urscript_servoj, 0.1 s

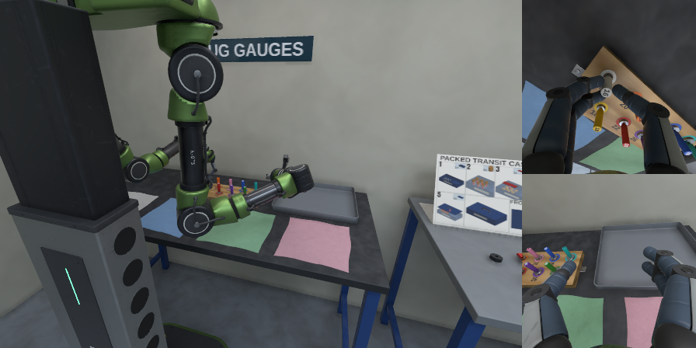R joints 55 -11 119 76 -106 30, 455 -382 178, 91 7 -41, 8 -100 0, 95, tips 0 -57 146, 12 55 147, -12 55 147. L joints -12 19 87 25 -78 138, 605 68 66, -3 4 -100, 57 -82 -5, 9, tips 0 13 145, 12 -15 146, -12 -11 145. Torso joints 695. Base. Camera -465 -545 577, 89 26 -38, 28 -96 1
servoj([0.9533, -0.1915, 2.0737, 1.3186, -1.8543, 0.5269]) # right
rq_move(62) # right
set_thumb([0.000, -0.057, 0.146]) # right
set_index([0.012, 0.055, 0.147]) # right
set_middle([-0.012, 0.055, 0.147]) # right
servoj([-0.2083, 0.3376, 1.5101, 0.4370, -1.3596, 2.4007]) # left
rq_move(237) # left
set_thumb([0.000, 0.013, 0.145]) # left
set_index([0.012, -0.015, 0.146]) # left
set_middle([-0.012, -0.011, 0.145]) # left
set_torso([0.695])
set_base([0.000, 0.000, 0.0000])

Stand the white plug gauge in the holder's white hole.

servoj([0.8944, -0.2300, 2.1414, 1.2691, -1.8272, 0.6109]) # right
rq_move(103) # right
set_thumb([0.000, -0.046, 0.146]) # right
set_index([0.012, 0.044, 0.147]) # right
set_middle([-0.012, 0.044, 0.147]) # right
servoj([-0.2084, 0.3414, 1.5305, 0.4352, -1.3808, 2.4109]) # left
rq_move(171) # left
set_thumb([0.000, 0.031, 0.146]) # left
set_index([0.012, -0.032, 0.146]) # left
set_middle([-0.012, -0.031, 0.146]) # left
set_base([0.000, 0.000, -0.0001])
